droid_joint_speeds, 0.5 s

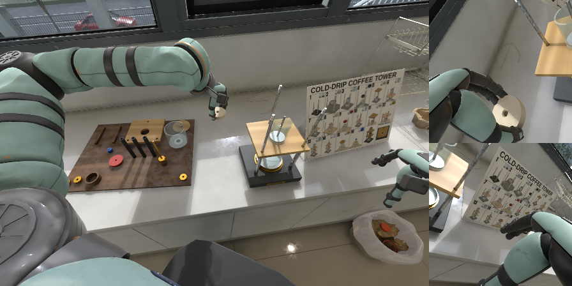R joints 64 84 -45 143 95 -100 107, 399 -226 1054, 0 0 -100, 100 0 0, 81, tips 13 -10 103, 18 89 104, 3 90 105. L joints 84 73 -65 124 92 -89 94, 481 178 1063, 0 0 -100, -99 11 0, 41, tips 13 -13 104, 20 -66 106, 5 -67 105. Torso joints 262. Base. Head 22 45. Camera 123 31 1384, 58 27 -77, 37 -93 -4

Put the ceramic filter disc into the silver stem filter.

[0.01, 0.01, 0.00, 0.00, 0.01, 0.00, 0.00, 0.00, 0.000, 0.000, 0.000, 0.000, 0.000, 0.000, 0.000, 0.000, 0.000, 0.26, -0.71, -0.10, -0.52, 0.00, -0.06, -0.09, 0.67, 0.000, 0.000, 0.000, 0.000, 0.000, 0.000, 0.000, 0.000, 0.000, -0.002, 0.000, 0.000, 0.000, 0.00, 0.00]
